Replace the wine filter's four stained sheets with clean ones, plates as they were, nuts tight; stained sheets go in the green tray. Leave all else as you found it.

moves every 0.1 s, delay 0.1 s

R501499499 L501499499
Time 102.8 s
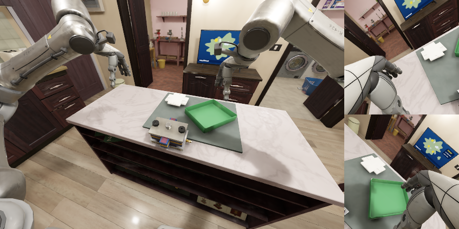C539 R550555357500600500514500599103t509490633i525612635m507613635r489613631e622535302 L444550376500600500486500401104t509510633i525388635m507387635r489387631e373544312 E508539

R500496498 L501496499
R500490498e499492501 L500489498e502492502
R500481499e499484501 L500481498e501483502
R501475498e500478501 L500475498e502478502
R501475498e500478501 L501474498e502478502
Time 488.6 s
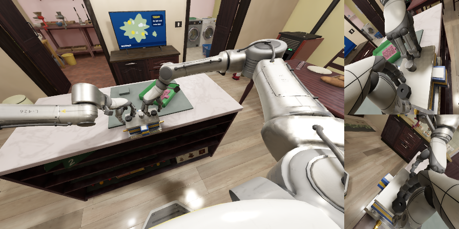C546 R475613365500600502413501450042t514522634i526580636m507580635r489544571e576538351 L442614354500600499458500409044t514479634i526420635m507419635r489456571e365537277 E481546

R500499497499445499500e448520509 L501499499501445500500
R500499498499444498500 L501499499501445500500
R501499499500445498500e442508503 L501499500500445501500e535509538
R501500499500452498500t500502500i500496500m500498500 L501499499499452501500t500498500i500502500m500503500
R501499499500472498500t501505500i500493500m500495500e468497499 L502498499499472502500t501495500i500505500m500505500e521503520
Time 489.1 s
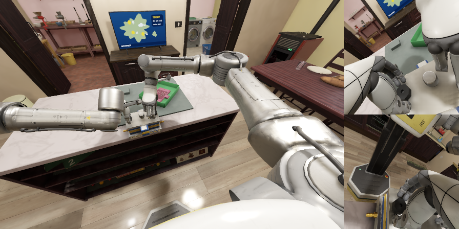C546 R475614364499600500493500400042t514522634i526580636m507580635r489544571e553548354 L443614354502600501552500415044t514479634i526420635m507420635r489456571e375548289 E481546

R501499499501492498500m500495500 L501499498499492502500m500505500
R501499499t501504500i500495500m500495500 L501499498500501502500t501496500i500505500m500505500
R501499499501502499500t501504500m500495500 L501499498500502501500t500502500i500505500m500505500
Lt500499500i499500500m500501500
Rt500508498i499493498m500496498 Lt501485497i499506499m500506498r500500499
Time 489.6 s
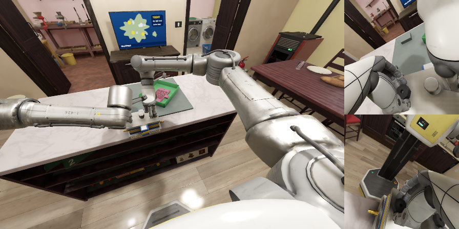C546 R475613364500600501507501400029t515527634i526573636m507573636r489544571e546547354 L443613354501600501563500422032t514476634i526428635m507428635r489456571e380549294 E481546

Rt502520494i498487496m499490496r500500497 L500500499t503468490i498514496m499514494r500500497
Rt502527491i497483495m499487495 Lt505458483i498520493m499519491
R501499499500501500500t502523493i498486496m499489496r500500497 L500499500500501500500t504464486i498515495m499516493r500500497
R501499499500504500500t502522493i498485496r500500497 L499499500500504500500t503466488r500500497
R501499499500510500500t501521494i498487496m500491497r500500497 L499499500500510500500t503470489i498512496m500514495r500500497
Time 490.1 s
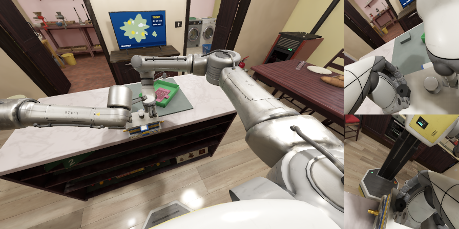C546 R475614364501600501506501400025t515529634i526571636m506571635r489544568e546547354 L443614354501600500562500421025t515471634i525431634m506429634r489456567e380549294 E481546

R501499499500522501500t501518495i498488497m500492497r500500497 L499499499500523500500t502475492i499509497m500511496r500500497
R501499499500534501500t501516496i498490497m501493498r500501497e529497500 L499499499501534500500t501480494i500507498m500508497r500499497e478493478
R501499499500539501500t500513497i498491498m500495499r500501497 L499499499501539500500t501485496i500504499m500506498r500499497
R501499500500540500500t500511497i498492498r500501497 L499499500501540500500t500488497i499503499m500505498r500499497
R501500500500540501500t500510497m500496498e535491496 L499499500501540500500t500489498r500499498
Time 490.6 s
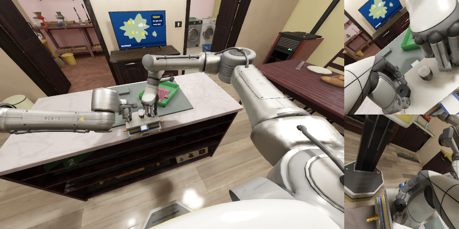C546 R475613364501600501457501410026t515528634i526571636m506572635r489545563e558545354 L443613354500600500516500401027t515472634i526430635m506429635r489455562e371546286 E481546

R501500500500540501500t500509498i499493498r500501498 L499499500501540500500t500487497m500506498r500499499
R501499500501541501500t500509498m500496499r500502499 L499499500500541500500t501481495i499507498m500508497r500498499
R501499500501540501500t500514496i499490497m500494498e527477492 L499499500500540500500t501478494i499509498m500510497e496476491
R502500500501539501500t500516496i498489497m500493498 L498499500500539499500t501477493
R501500500501538501500t500516496e509464491 L498500500500538499500t501478493m500511496
